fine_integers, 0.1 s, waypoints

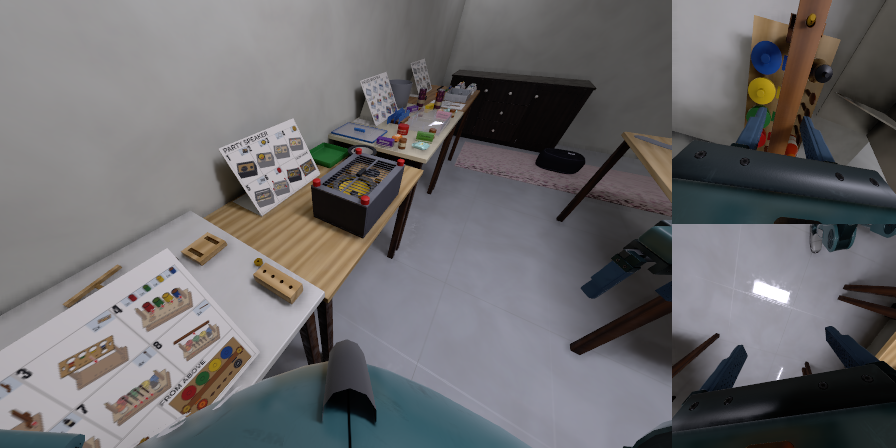R 325 -462 240, 0 0 -100, 0 100 0, 110. L 126 648 185, 0 0 -100, -37 -93 0, 48. Base. Camera 113 3 561, 74 3 -67, 4 -100 0
32507,-46223,24043,-11,31415,-5,11000,12556,64826,18482,30844,-5954,11,4786,0,0,0

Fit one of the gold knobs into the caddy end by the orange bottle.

32493,-46227,24079,-11,31416,-3,11000,13555,64866,20482,30741,-5943,35,4786,2,4,0
